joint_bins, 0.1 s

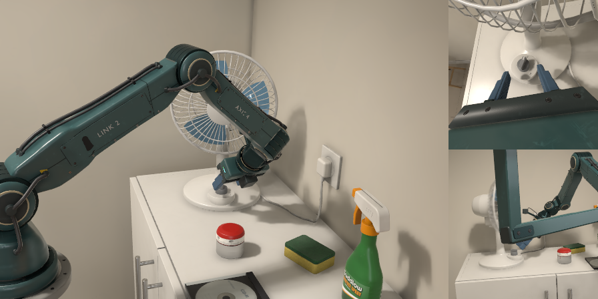R joints 31 58 81 -52 26 -56, 572 -112 878, 39 59 -71, 83 -56 0, 56. Camera -497 -619 1426, 84 41 -36, 45 -89 3

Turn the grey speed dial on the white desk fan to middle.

125 130 126 129 126 129 130
